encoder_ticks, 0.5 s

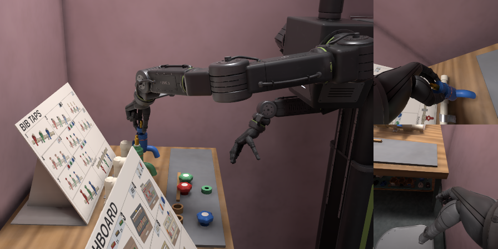R joints -54 2 10 136 24 -55 30, 207 -198 -25, -3 54 -84, 84 -44 -31, 81, tips 13 -10 103, 18 89 104, 3 90 105, -11 90 102, -24 88 86. L joints 81 8 -95 65 90 -45 -9, 585 -89 141, 0 2 -100, -44 90 2, 24, tips 12 -20 104, 20 -57 105, 5 -56 105, -8 -33 49, -18 -33 45. Torso joints 759. Camera 573 1100 570, -10 -94 -33, -99 10 3
1433,2074,2161,3594,2322,1425,2392,81,13,-10,103,18,89,104,3,90,105,-11,90,102,-24,88,86,2975,2143,965,2787,3070,1534,1944,24,12,-20,104,20,-57,105,5,-56,105,-8,-33,49,-18,-33,45,759

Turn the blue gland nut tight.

1434,2073,2160,3594,2321,1424,2393,81,13,-10,103,18,89,104,3,90,105,-11,90,102,-24,88,86,2928,1962,1133,2353,3307,1218,1168,9,12,-36,100,19,-47,103,5,-47,102,-8,-34,48,-18,-34,43,759
